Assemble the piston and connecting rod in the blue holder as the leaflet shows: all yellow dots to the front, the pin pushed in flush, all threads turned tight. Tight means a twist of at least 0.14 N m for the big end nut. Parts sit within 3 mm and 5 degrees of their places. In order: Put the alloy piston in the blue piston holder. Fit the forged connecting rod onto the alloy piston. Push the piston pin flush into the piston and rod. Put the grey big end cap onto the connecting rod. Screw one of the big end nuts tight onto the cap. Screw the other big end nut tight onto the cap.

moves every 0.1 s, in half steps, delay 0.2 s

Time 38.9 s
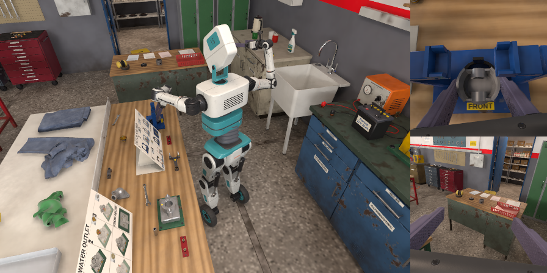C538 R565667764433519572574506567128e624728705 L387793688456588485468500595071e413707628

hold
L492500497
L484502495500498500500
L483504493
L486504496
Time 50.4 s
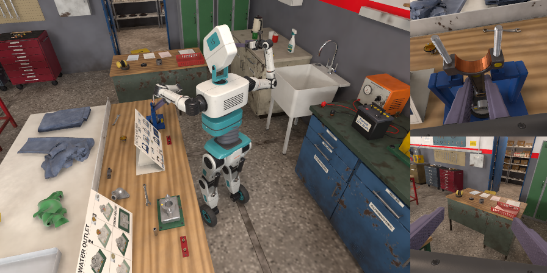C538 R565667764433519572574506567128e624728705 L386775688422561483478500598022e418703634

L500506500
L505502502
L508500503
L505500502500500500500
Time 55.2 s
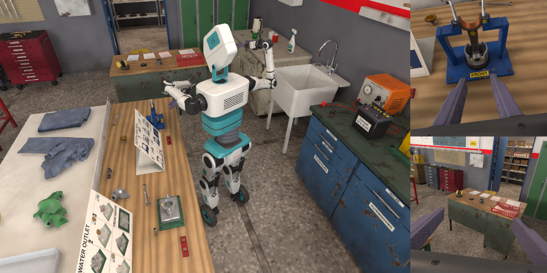C538 R565667764433519572574506567128e623728705 L418774695431571485479499598044e429702644

B486500528
R499498498 B481499538
L499500498 B476499548
R499500498 L499500498 B472499557
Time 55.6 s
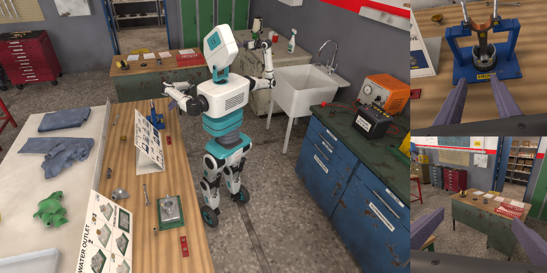C538 R558667762429519568570506571128e619728708 L416774685432571481473499596044e430702632

B469498564
R499498498 B466498570
L502498499 B464497574
R500500500 B462497577
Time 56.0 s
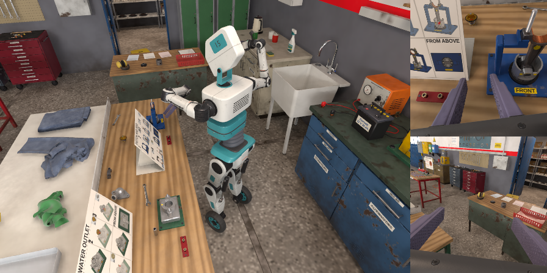C538 R538667755418519554556506583128e608728713 L412774654436571469456499590044e436702602

B462497578
L500500500 B463498577
B464498574
B466498570
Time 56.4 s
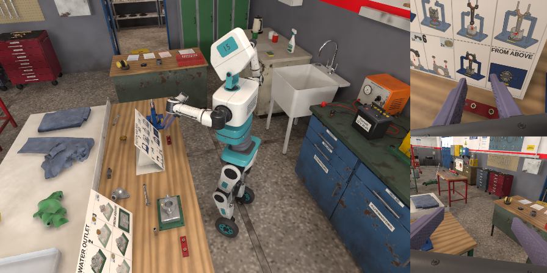C538 R513667740407519531532506594128e593728717 L418774608446571454434499575044e452702569

B469498564
L501500502 B473498556
B477499547
B481499538
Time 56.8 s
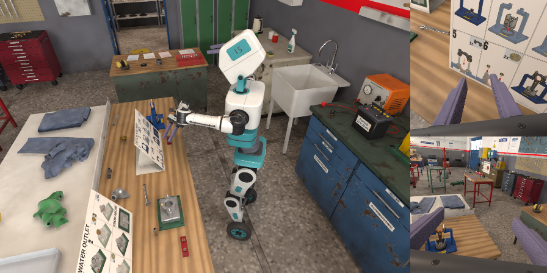C538 R498667725403519514515506599128e580728717 L428774579455571445422499562044e471702544

R501500502 L499500503 B486499528
B492500516
R502502504
L498502501
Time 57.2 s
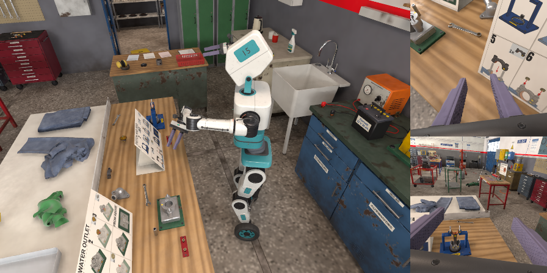C538 R491667716402519503504506600128e574728717 L437774564461571441416499554044e481702535

hold
hold
hold
hold
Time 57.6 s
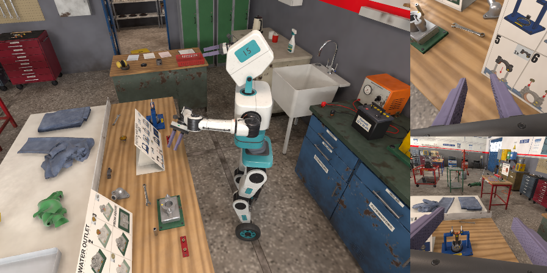C538 R491667716402519503504506600128e574728716 L437774563462571440415499553044e481702535

hold
L496494488505494504500
L490488472511488508500
L483480450519478515500
L477472431526468520500
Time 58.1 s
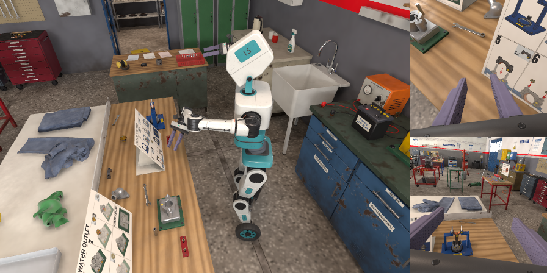C538 R491667716402519503504506600128e574728716 L436773561462572441413495549044e481701531

L472468417532462526500
L471468407535458529500
L473472401535456529500
L475474400535456527500
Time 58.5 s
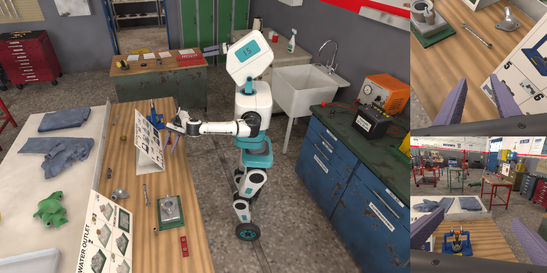C538 R491667716402519503504506600128e574728716 L431767546463577448407473525044e482697509

L477478399535458527500
L479484400533458528500e546518399
Re500502500 L484492409532462526500e550564410
L488496416528466524500e553600425
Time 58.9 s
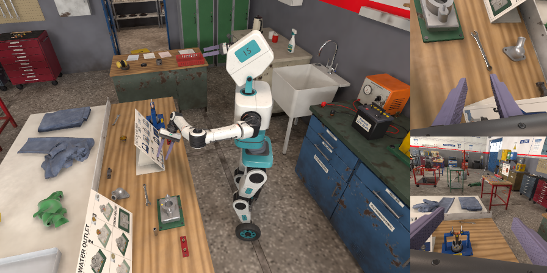C538 R491667716402519503504506600128e574728716 L425762524462582457414452484044e490698486

L488500413526468523500e555602442
L491504410526468523500e561596452
L494506406528466524500e565590461
L496512403528466524500e571584467
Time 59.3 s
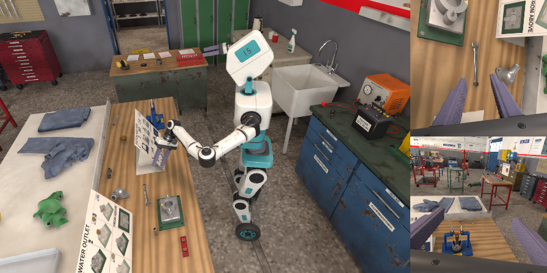C538 R491667716402519503504506600128e574728716 L422761505457583465432445452044e502719472

L497516400531468524500e575578474
L502522397531470524500e579570479
L507526397531470524500e579560483
L510530398530472523500e578548484
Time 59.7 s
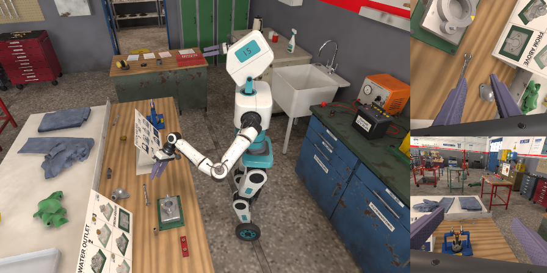C538 R491667716402519503504506600128e574728716 L422764483450583474456450425044e519736465

L511534401531476520500e575538488
L514538402531480520500e567546503
L518544405530482518500e559544510
L521550407529484516500
